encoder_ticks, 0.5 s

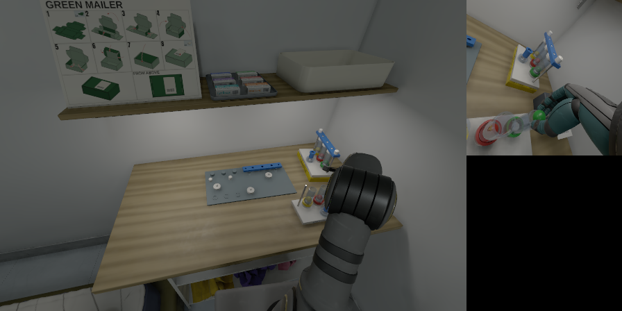R joints 27 28 -16 95 18 22 -13, 479 -336 142, 0 0 -100, 76 -64 0, 18, tips 13 23 104, 18 53 106, 4 54 105. Torso joints 527. Base. Camera 24 149 710, 76 -8 -64, -10 -99 0
2358,2368,1867,3125,2249,2297,1898,18,13,23,104,18,53,106,4,54,105,527,0,0,2048

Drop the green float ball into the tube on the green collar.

2362,2372,1871,3128,2253,2289,1895,3,14,32,103,17,46,104,4,52,105,527,0,0,2048
